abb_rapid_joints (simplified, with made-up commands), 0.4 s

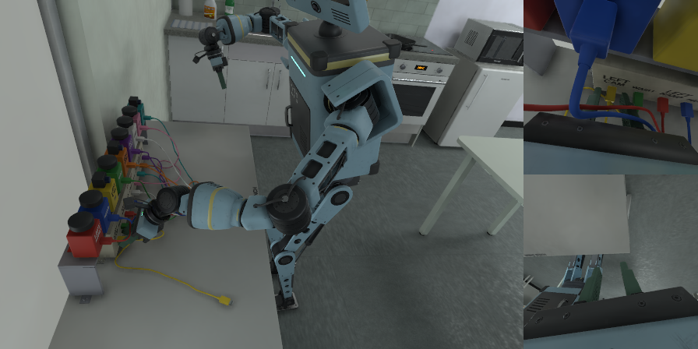R joints 125 81 -122 111 -67 89 -153, 311 -399 206, -32 28 -90, -6 -96 -28, 34. L joints 64 43 -70 78 -145 41 -135, 641 317 48, 68 -4 -73, -6 -100 0, 34. Torso joints 495. Base. Camera 456 965 798, -22 -76 -62, -98 17 13
T_ROB_R: MoveAbsJ [125.5,81.2,-122.4,111.1,-66.9,88.7,-152.7], v10, fine, tool0;
T_ROB_R: g_MoveTo 34.0;
T_ROB_L: MoveAbsJ [64.3,43.4,-69.6,77.7,-145.2,41.5,-135.0], v10, fine, tool0;
T_ROB_L: g_MoveTo 33.9;
Set_torso [494.8];
Set_base [0.0,0.0,0.0];

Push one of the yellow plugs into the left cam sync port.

T_ROB_L: MoveAbsJ [61.8,51.8,-68.5,92.0,-146.3,46.7,-130.3], v150, fine, tool0;
T_ROB_L: g_MoveTo 34.0;
Set_base [0.1,0.0,0.0];
